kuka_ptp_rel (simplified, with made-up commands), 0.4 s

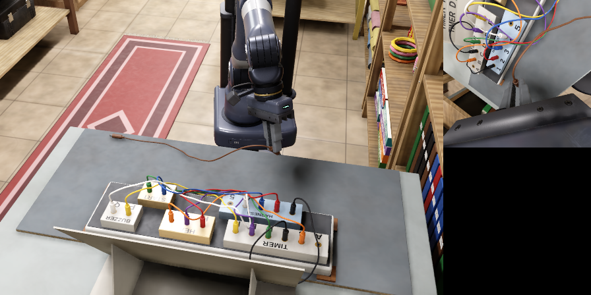R joints 0 24 63 9 75 54, 587 32 292, 29 14 -94, -77 -55 -32, 10. Torso joints 297. Base. Camera 1468 -109 1022, -77 2 -64, 2 100 1

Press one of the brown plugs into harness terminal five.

PTP_REL {A1 1.60, A2 0.11, A3 -0.05, A4 -9.67, A5 -10.25, A6 -18.73}
GRIP(0.0)
